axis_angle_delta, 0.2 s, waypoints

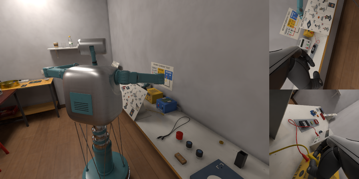R 596 -253 115, 20 -9 -97, 72 69 8, 1, tips 18 35 106, 19 56 108, 7 45 62. L 459 401 254, 32 10 -94, -29 96 0, 9, tips 18 -30 106, 18 -64 108, 6 -44 74. Base. Camera -767 -606 698, 88 31 -36, 32 -95 -4

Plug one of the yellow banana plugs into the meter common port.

right position: 0.0 -0.1 0.0; rotation: -0.01 0.12 -0.99 0.4; gripper: 0.0; thumb: 0.0 0.4 -0.2; index: 0.1 -0.5 -0.3; middle: 0.0 -0.1 0.1
left position: 0.0 0.0 0.0; gripper: 0.9; thumb: 0.0 0.0 0.0; index: 0.0 0.0 0.0; middle: 0.0 0.0 0.0
base: 0.0 0.0 0.0
